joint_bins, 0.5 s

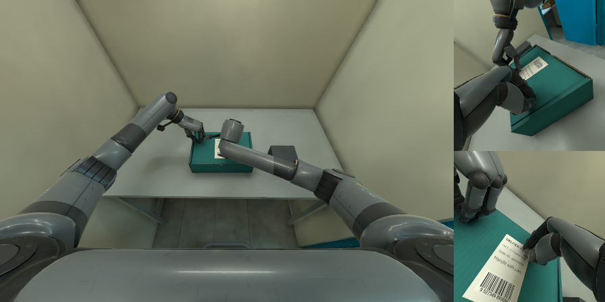R joints 40 25 -62 92 9 -72 72, 606 -2 105, 7 0 -100, 100 0 7, 0, tips 16 41 122, 24 52 125, 6 50 124, -13 42 61. L joints 43 36 -34 71 92 -80 -68, 597 142 105, -7 -10 -99, 4 99 -10, 0, tips 17 -42 122, 24 -53 125, 6 -49 124, -13 -41 61. Torso joints 754. Base. Head 0 54. Camera 122 0 679, 58 0 -81, 0 -100 0

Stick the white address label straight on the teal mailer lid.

121 135 123 147 122 119 135 0 128 128 128 128 128 128 128 128 128 128 128 128 128 128 128 128 128 128 128 0 128 128 128 128 128 128 128 128 128 128 128 128 127 128 128 128 128 128
